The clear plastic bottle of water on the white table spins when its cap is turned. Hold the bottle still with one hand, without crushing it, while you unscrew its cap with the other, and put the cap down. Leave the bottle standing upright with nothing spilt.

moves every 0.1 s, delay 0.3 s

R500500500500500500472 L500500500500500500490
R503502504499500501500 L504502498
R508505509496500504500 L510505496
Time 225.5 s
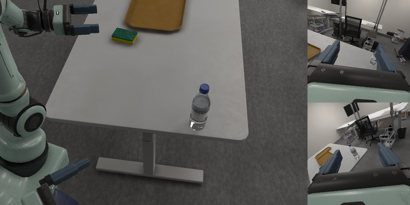C552 R475635308581509558555523420094e363592267 L457641449598507517517499401094e408586384

R512508514492499508500 L520510492500502500500
R513510516488499512500 L529515489500503500500
R511510514486499514500 L535519486500506500500
R509509511485499514500 L537520484500508501500
R508508508486499513500e510496508 L537520484500509501500
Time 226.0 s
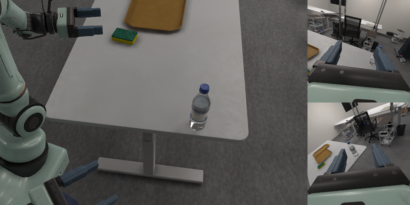C552 R478637311580517557554522419066e365591266 L461643448598507516516499401084e408586384

R508507508486499513500e511492518 L537520484500510501500
R507508508486499513500e512490526 L537521483500511500500
R507509509486498515500 L539523483500512500500
R507511509485498516500 L541524481501513501500
R507511509484498517500 L542525481501513501500
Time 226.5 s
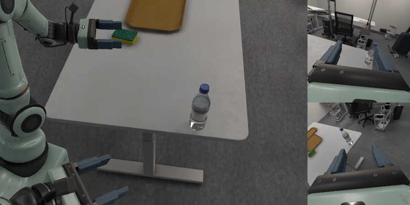C552 R482640316573544552552514416066e370590268 L478651441600508504504499400084e412587392

R506510508484498517500 L541526480501513501500
R506508507485498516500 L537525482500512501500
R505507506487498514500e528500506 L533523484500511501500
R505505505489498512500e524499517 L530520486500510500500
R504505506488498513500e521497539 L531523485500511500500
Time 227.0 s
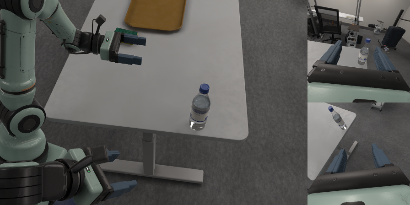C552 R485644320557571541552507415066e379587277 L495662432598509484484500401084e425592403

R505506509487497515500e525498554 L535527484500512500500
R506508511485496517500 L538531483500513501500
R507509510486495518500 L538534482500512501500
R507508508486495518500 L533533483500509501500
R506507508486496518500 L528532486500506501500
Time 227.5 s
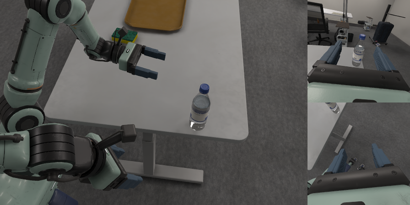C552 R487646323539588527554502416066e390586288 L510673425594509468468500405084e438600411

R506506509486496517500 L521527491500504500500
R507506510487496517500 L514522494
R509506512490497514500 L507513497
R510506513492498511500 L503506498
R508505510
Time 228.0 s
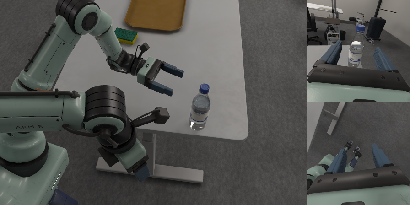C552 R490650327513599509559500419066e407592310 L523686419589510456456500410084e452612416

hold
hold
hold
L505506497
L512513494500500500496
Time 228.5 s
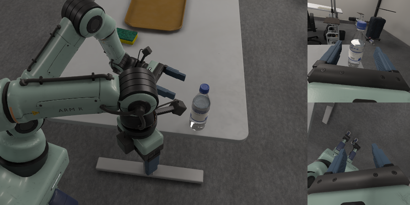C552 R493652331500600500561500421066e420600319 L524689418589510456456500410084e455615416

L522522490
L529527487501500500496
L536530484
L539529481500500500496
L539523481
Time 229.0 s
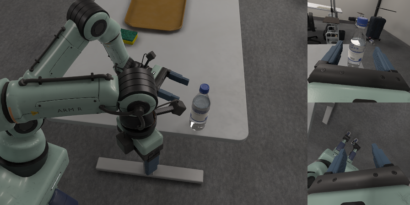C552 R493652331500600500561500421066e419600319 L529693416589510456456500410077e458618417

L535517483
L529510487
L522506490
L513503494
hold
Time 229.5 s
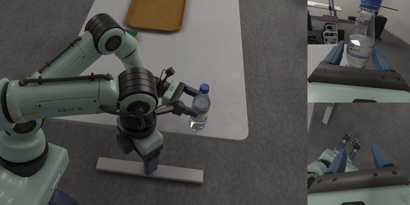C552 R493652331500600500561500421066e419600319 L545704408589510456456500410073e467629415

hold
L500500500500499500496
hold
L500500500500500500496
hold
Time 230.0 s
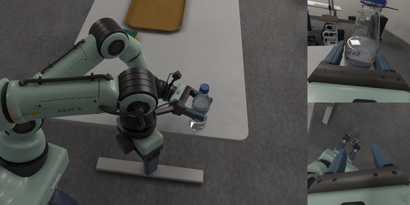C552 R493652331500600500561500421066e419600319 L549705406589510456456500410073e470632414

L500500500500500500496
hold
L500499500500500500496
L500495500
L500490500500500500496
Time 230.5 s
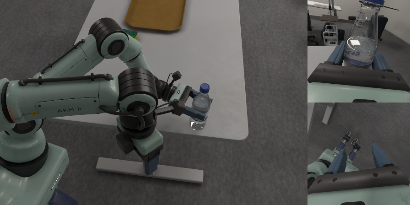C552 R493652331500600500561500421066e419600319 L549705406589510456456500410065e470632414

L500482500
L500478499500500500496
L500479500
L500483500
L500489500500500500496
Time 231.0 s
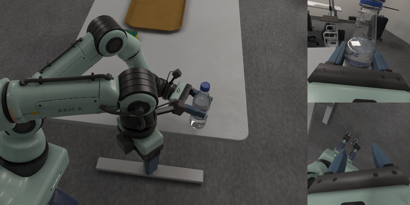C552 R493652331500600500561500421066e419600319 L549702406590510457456500410062e469630414

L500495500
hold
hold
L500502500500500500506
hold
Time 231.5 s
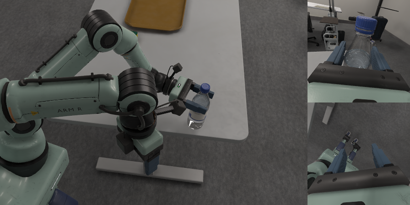C552 R493652331500600500561500421066e419600319 L549696406589510456456500410065e466625413

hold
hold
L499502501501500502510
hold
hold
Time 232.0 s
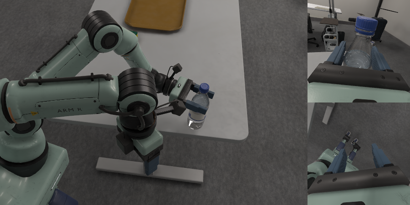C552 R493652331500600500561500421066e419600319 L550696406590509456456500410065e466625413

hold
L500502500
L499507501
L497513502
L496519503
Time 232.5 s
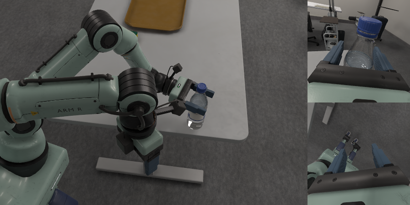C552 R493652331500600500561500421066e419600319 L549697406589511456456500410075e466625413

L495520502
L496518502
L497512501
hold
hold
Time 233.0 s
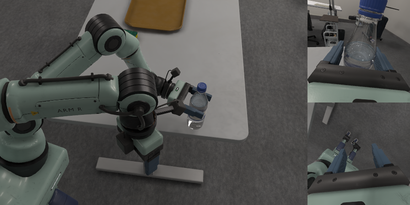C552 R493652331500600500561500421066e419600319 L548703407589511456456500410075e468629414

hold
L500500500500500500496
hold
L500500500500500500496
hold
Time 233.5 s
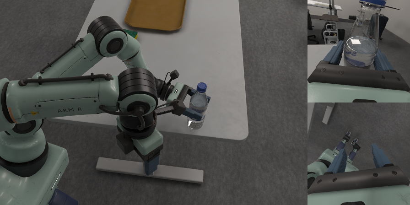C552 R493652331500600500561500421066e419600319 L547705407589511457456500410075e469631415

L500500500500500500496
hold
L500500501500500500496
hold
L500498501500500500496
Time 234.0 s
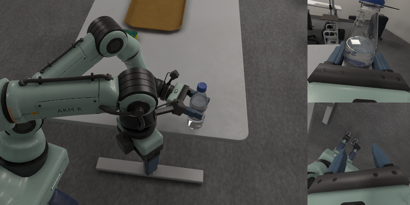C552 R493652331500600500561500421066e419600319 L547705407589511457456500410064e469631415

L500493500
L500486500500500500496
L501479499
L500478499500500499496
L500481500
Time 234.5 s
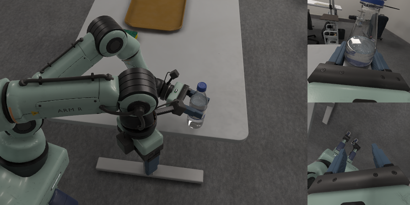C552 R493652331500600500561500421066e419600319 L547704407589511457456500410060e468631415

L500487500
L500492500500500500506
hold
hold
hold
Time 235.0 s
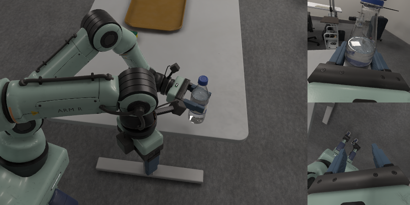C552 R493652331500600500561500421066e419600319 L548697407590510457456500410059e466625413

L496498492
L492496481500501500500
L486494466500504500500
L481494455500506500500
L476495447500510500500
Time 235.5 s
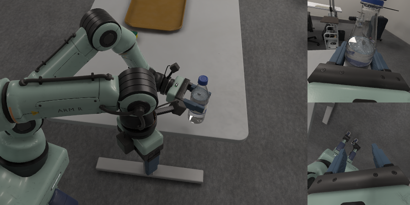C552 R493652331500600500561500421066e419600319 L547696406590511457456500410059e465624413

L473497442500512500500
L471498441500514500500
L470499440500514500500
L469501442500514500500
L469503443500514500500
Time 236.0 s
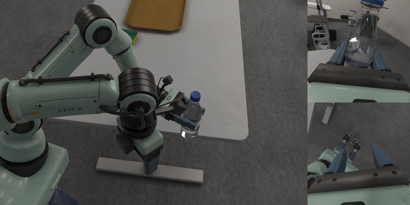C552 R493652331500600500561500421066e420600319 L537695386584511446446500416059e463618409

L467507444500514500500
R500501501 L467510444500515500500
R503506503500502500500 L466512446500514500500
R507513507500504500500 L466513447500514500500
R510520510500509500500 L466512450499512500500
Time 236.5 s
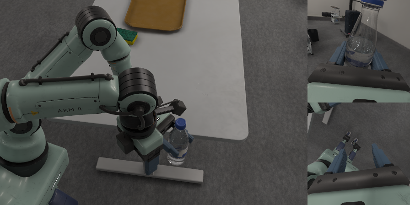C552 R493652331500600500561500421066e419600319 L524696360571511430430500429059e464617405

R512523513500513500500e512516518 L469511454500509500500
R513524513500516500500 L475507463500505500500
R513524513500516500500 L481504473
R511522512500513500500e511518517 L490502486500501500500
R509518510500509500500e509516515 L495501494
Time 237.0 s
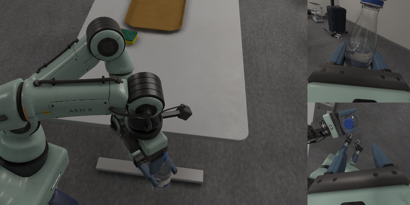C552 R497659335500600500552500414066e422603323 L509702338557510419418500442059e470622401

R506511507
hold
hold
hold
hold
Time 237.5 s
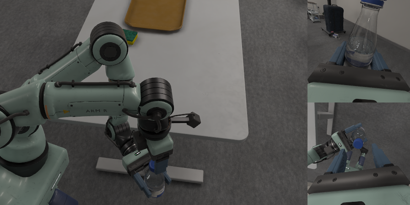C552 R501667339500600500538500407066e427611330 L505703333556511418417500444059e472623398

R500506500500500500482
R500513500 L500499500
R499521500
R499524500
R499523500
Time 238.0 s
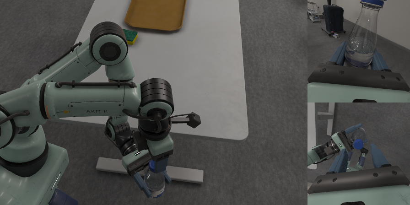C552 R501667339500600500538500407048e427611330 L505703333556511418417500444059e472623398

R500518500
R500511500
hold
hold
R500500500500500500460
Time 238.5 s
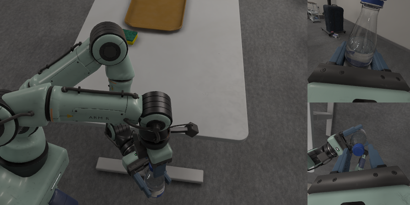C552 R501677339500600500538500407048e427613332 L505703333556511418417500444059e472623398

R500500500500500500460
R500500500500500500470
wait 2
R500499500500496500500
R500499500500492500500
R500499500500485500500
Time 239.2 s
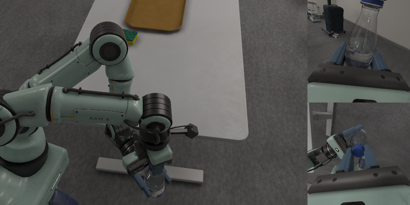C552 R501677339500600500538500407030e427613333 L505703333556511418417500444059e472623398

R500498500500477500500
R500499500500467500500
R500499500500457500500e502492488
R500499500500446500500
R500499500500437500500
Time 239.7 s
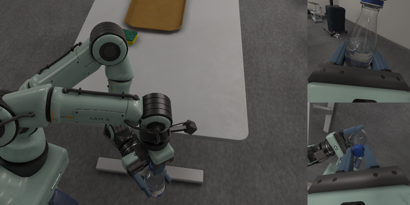C552 R501677339500600500553500415030e427613332 L506702333558511419419500442059e472623398

R500499500501433500500e501496490
R499499500501432500500e500499495
R499499500501432500500e500500499
R499499500500431500500e500500500
R500499500500431501500e501500500
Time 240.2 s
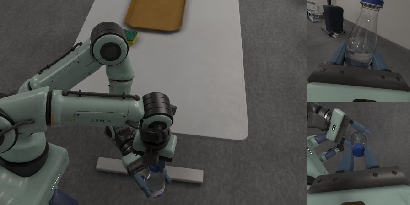C552 R501677339500600500599500484030e428610327 L505702333556511418417500444059e472623398

R500500500500431501500e501500499
R499500500500431501500e501500499
R499500500500431501500e501500499
R499500500500431501500e500501501
R499500500500432501500e501502501
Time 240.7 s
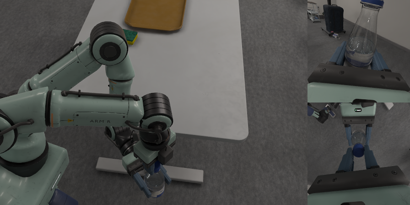C552 R501677339501600500564500577030e428610327 L505702333556511418417500444059e472623398

R499500500499432501500
R499500500499431500500e501501499
R499499499499431500500e501501500
R499500499499431501500e500501502
R499500499499431501500e501501501
